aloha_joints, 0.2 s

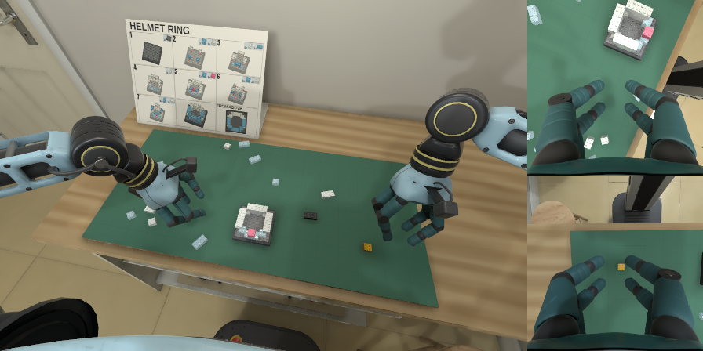R joints 89 56 -91 114 107 -99 -30, 354 -203 931, -37 1 -93, 1 100 1, 27, tips 19 -22 131, 19 21 131, -19 22 131, -19 -22 131. L joints 64 87 -75 139 -92 62 -109, 351 210 896, 13 -35 -93, -93 -36 0, 27, tips 19 21 131, 19 -22 131, -19 -22 131, -19 22 131. Torso joints 663. Base. Head 10 53. Camera 126 13 1354, 59 10 -80, 17 -98 0
[1.111, 1.517, -1.307, 2.418, -1.609, 1.089, -1.906, 0.24, 0.019, 0.021, 0.131, 0.019, -0.022, 0.131, -0.019, -0.022, 0.131, -0.019, 0.022, 0.131, 1.545, 0.977, -1.588, 1.984, 1.871, -1.732, -0.531, 0.24, 0.019, -0.022, 0.131, 0.019, 0.021, 0.131, -0.019, 0.022, 0.131, -0.019, -0.022, 0.131, 0.663, 0.000, 0.000, 0.000, 0.175, 0.932]

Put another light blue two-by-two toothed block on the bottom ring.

[1.071, 1.727, -1.323, 2.357, -1.539, 0.990, -1.992, 0.24, 0.019, 0.021, 0.131, 0.019, -0.023, 0.131, -0.019, -0.022, 0.131, -0.019, 0.022, 0.131, 1.545, 0.976, -1.589, 1.984, 1.869, -1.732, -0.531, 0.24, 0.019, -0.022, 0.131, 0.019, 0.022, 0.131, -0.019, 0.023, 0.131, -0.019, -0.022, 0.131, 0.663, 0.000, 0.000, 0.000, 0.177, 0.932]
